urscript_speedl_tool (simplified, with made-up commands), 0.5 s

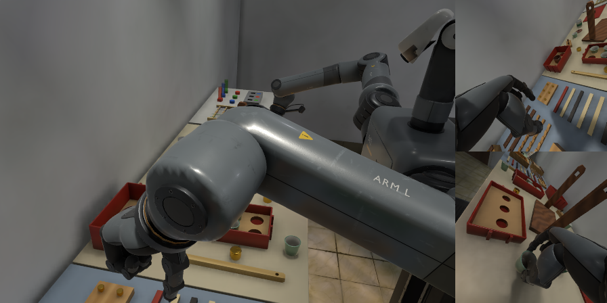R 195 598 1213, 1 100 1, -65 1 -76, 21, tips 16 21 123, 26 72 125, 6 44 68, -13 41 60. L -81 331 295, 0 100 1, 77 0 -63, 28, tips 17 -15 124, 26 -77 125, 6 -44 75, -13 -40 66. Base. Camera 636, 2 46 89, 100 -4 0

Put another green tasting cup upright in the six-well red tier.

right: speedl(in_tool([0.029, 0.050, -0.105, 0.00, 0.00, -0.12]), a=5)
right: rq_move(239)
right: set_thumb([0.000, 0.000, 0.000])
right: set_index([0.000, 0.000, 0.000])
right: set_middle([0.000, 0.000, -0.005])
right: set_ring([0.000, 0.003, -0.003])
left: speedl(in_tool([0.000, 0.000, 0.000, 0.00, 0.00, 0.00]), a=5)
left: rq_move(180)
left: set_thumb([0.000, 0.000, 0.000])
left: set_index([0.000, 0.000, 0.000])
left: set_middle([0.000, 0.000, 0.000])
left: set_ring([0.000, 0.000, 0.000])
set_base([0.000, 0.000, 0.000])
